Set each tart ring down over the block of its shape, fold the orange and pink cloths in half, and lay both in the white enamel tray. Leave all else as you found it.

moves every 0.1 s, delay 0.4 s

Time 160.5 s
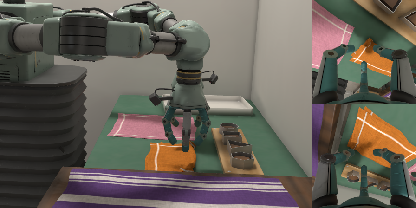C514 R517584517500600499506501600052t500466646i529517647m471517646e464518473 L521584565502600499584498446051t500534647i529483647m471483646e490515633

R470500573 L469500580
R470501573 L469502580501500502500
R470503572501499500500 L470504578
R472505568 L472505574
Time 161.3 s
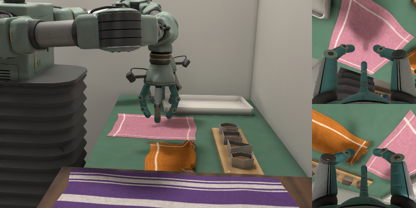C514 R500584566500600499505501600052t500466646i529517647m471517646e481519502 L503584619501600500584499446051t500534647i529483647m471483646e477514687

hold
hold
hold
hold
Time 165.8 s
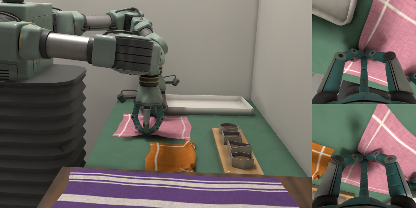C514 R494604583499600500506500600005t500489642i510506641m492505641e484534514 L498604631500600499584500445005t500510643i508495642m489494643e473526695

R498497500t500506498m507496497 Li491505495
Ri493496497 Lm508504496
Rt500507497m508495496 Li491506495m509504496
R499499499i492496496 Li490506495
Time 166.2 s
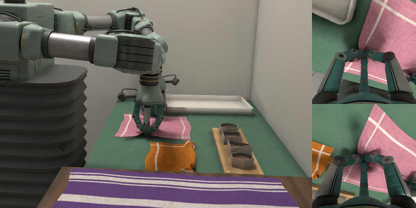C514 R494603583499600500505500600003t500491643i508504642m492505642e485533515 L497603631500600499584500445004t500510644i508495642m490495642e473526695

Rm509495495 Lt500492496
Rt500508496i492495495 Lm509505495
L499499499t500491496
hold
Ri491495495
Li489506494m510505495
Li489507494
Rm509494495 Lt500491495
Lm510505494
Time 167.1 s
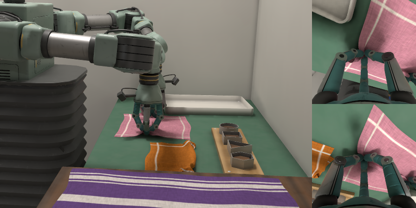C514 R494603583499600500505500600003t500491644i507504643m492505643e485533515 L497603631500600499584500445004t500510645i508496644m490495644e473525695

R497493499 L497493499t500490495
R494482499 L494482499
R489467500m510494494 L489467499
R484455500 L484454499i488507493
R478448500 L477448500m511505494
R472447500e498465500 L471446501
R468449500e497466502 L468449501500500501500
R467453501 L467453501
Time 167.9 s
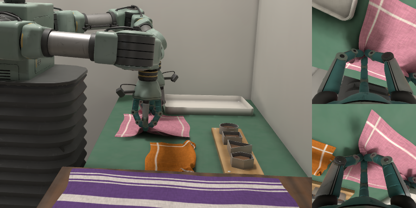C514 R492596584499600500505500600002t500491644i507504643m492505643e485528514 L495596631500600499584500445003t500510645i508495644m490495644e472521696

R481470500 L482470500
R507494499 L508494498
R533515498 L533515497
R549524497 L549524497
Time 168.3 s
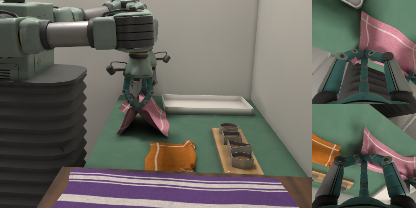C514 R483579584500600500505500600002t500491644i507504643m492505643e484516514 L486579632500600499584499445003t500510645i508495644m491495644e467511700

R555525496 L554525497
R554523496 L554523498
R552525497 L552524498
R550528497 L551527498
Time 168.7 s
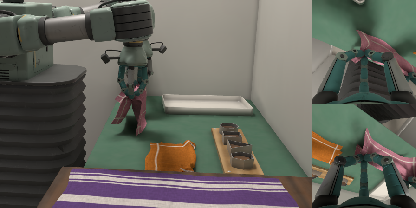C514 R486577584499600500505500600002t500491644i507504643m492505643e484517514 L489577632499600499584500445003t500510645i508495644m491495644e469512698

R549531497 L549531497
R548535497 L547535497
R543533497 L542533498
R534528498 L535527498
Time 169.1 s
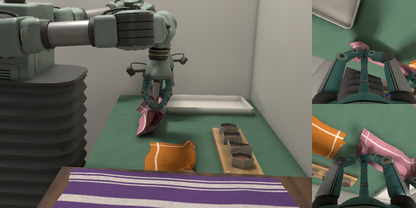C514 R505586583498600500505500600002t500491644i507504643m492505643e485521516 L508586630499600499584501445003t500510645i508495644m491495644e475517691

R523518498 L523518499
R511509499 L512509499
hold
L500499499
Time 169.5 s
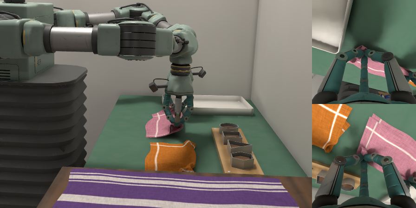C514 R521597581498600500505500600002t500491644i507504643m492505643e486529522 L524598629498600499584501445003t500510645i508495644m491495644e481524682

hold
hold
R497487499 L496486499
R493473500 L492473499
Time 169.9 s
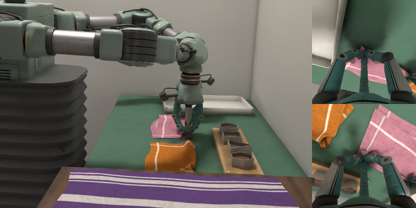C514 R525601581499600500505500600002t500491644i507504643m492505643e486530524 L528601629499600499584500445003t500510645i508495644m491495644e482526680

R489453500 L488454500
R485441500 L484442500
R483434499 L483433500
R483432498 L483431498500499500500
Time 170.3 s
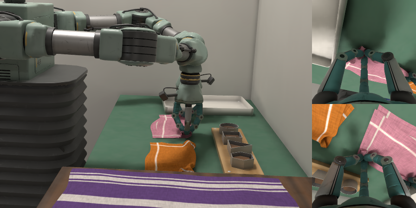C514 R525598581499600500505500600002t500491644i507504643m492505643e486528523 L528598629499600499584500445003t500510645i508495644m491495644e482524681

R490433492500497500500 L486433491499497500500
R499437483501493499500 L489438482498493500500
R515452470502488497500 L496452468497488499500
R529470458502484495500 L503469455496484498500
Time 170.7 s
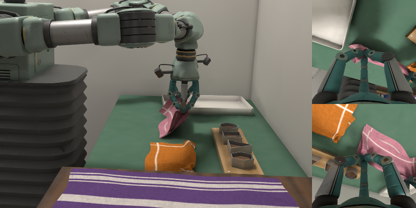C514 R520578582500600500505500600002t500491644i507504643m492505643e485515520 L523578629500600499584499445003t500510645i508495644m491495644e478511684

R538486449502481494500 L507485445495481498500
R541494445502479494500 L508494440494479498500
R539497443502478493500 L504498436493478499500
R535498443501477492500 L498498434493477499500
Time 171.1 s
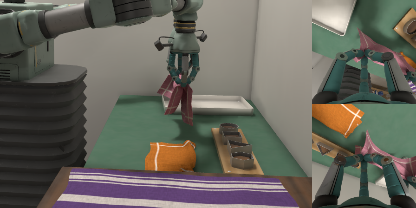C514 R523561574502600502494499600002t500491644i507504643m492505643e481504515 L521561621501600496589497455003t500510645i508495644m491495644e478502680

R529498444501476491500 L493499432492477499500
R525499445500476491500 L491498431492476499500
R523499447500477492500 L490499431492477499500
R522499450499477492500 L491499431492477500500
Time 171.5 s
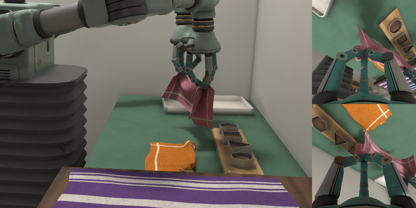C514 R536559555509599505469498595002t500491644i507504643m492505643e478504504 L522559600504599490598494479003t500510645i508496644m491495644e484504666

R521499452499478491500 L492499432492478500500
R520499454499478491500 L493499432491478501500
R519499455499479491500 L493498432491478501500
R518499457498479491500 L493499431491478502500
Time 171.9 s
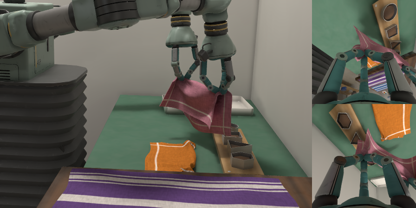C514 R545559536516598509445502583002t500491644i507504643m492505643e475506494 L519559576509598483599492507003t500510645i508496644m491495644e488507652

R517498458497479491500 L494499432491479502500
R516498460497480491500 L495499435491480502500
R513498467498484492500 L496499446492484501500
R509498476498488493500 L497498459494488501500
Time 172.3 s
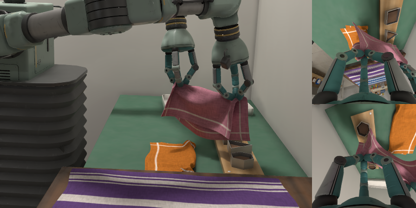C514 R551560520523596513426509567002t500491644i507504643m492505643e472508487 L516559552512596476594496533003t500510645i508496644m491495644e489510634

R504498487499493496500 L498498477496493500500
R501498495499496498500 L498498490498496500500
hold
hold
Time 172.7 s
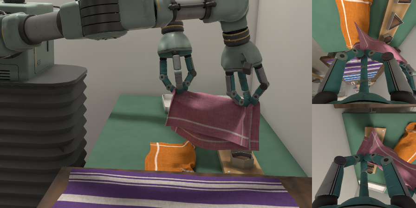C514 R556559508529594515415518550002t500491644i507504643m492505643e470510483 L515559532515594471586502551003t500510645i508496644m491495644e486512617

hold
hold
hold
hold
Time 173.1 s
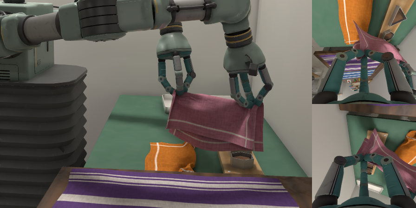C514 R557559506530594516414520547002t500491644i507504643m492505643e470511483 L515559530516594470584503554003t500510645i508496644m491495644e486512615

R498498503 L499498503
L499498504
hold
hold
